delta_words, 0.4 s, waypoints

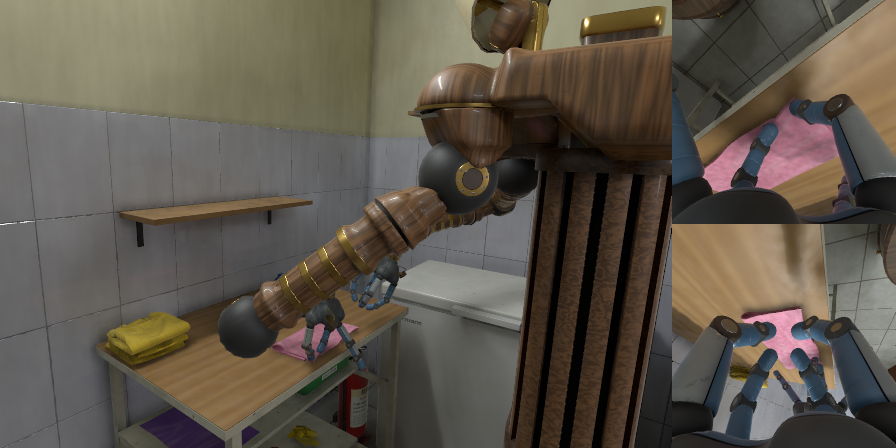R 105 493 1285, -50 86 -8, -9 -14 -99, 34, tips 0 -27 179, 26 0 179, 0 26 179, -27 0 178. L -44 572 1077, -12 99 6, -46 0 -89, 29, tips 0 23 179, 146 0 157, 0 -25 179, -146 0 157. Base. Camera 592, 0 17 98, 100 -3 0

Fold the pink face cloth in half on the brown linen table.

R right 0 open 1t500501499i500500500m500500500r500500500 L right 2 down 2 away 4 close 14t500492500i500500500m500506500r500500500 B500500500
